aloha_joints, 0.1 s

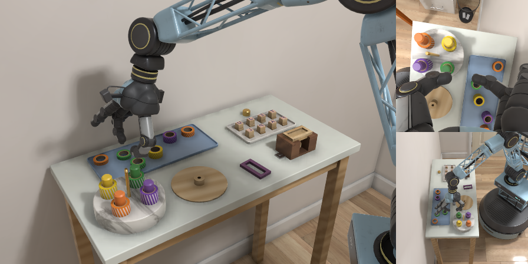R joints 10 18 -4 99 21 55 15, 728 -84 121, 23 22 -95, 77 -64 4, 41, tips 0 -33 158, 30 124 158, 0 31 160, -30 125 157. Torso joints 272. Camera 368 702 676, 19 -83 -52, -98 -22 -1
[0.173, 0.307, -0.076, 1.735, 0.360, 0.955, 0.259, 0.27, 0.000, -0.033, 0.158, 0.030, 0.124, 0.158, 0.000, 0.031, 0.160, -0.030, 0.125, 0.157, 0.272]

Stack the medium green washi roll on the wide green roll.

[0.174, 0.325, -0.118, 1.738, 0.358, 0.907, 0.372, 0.27, 0.000, -0.033, 0.158, 0.030, 0.124, 0.158, 0.000, 0.031, 0.160, -0.030, 0.124, 0.158, 0.272]
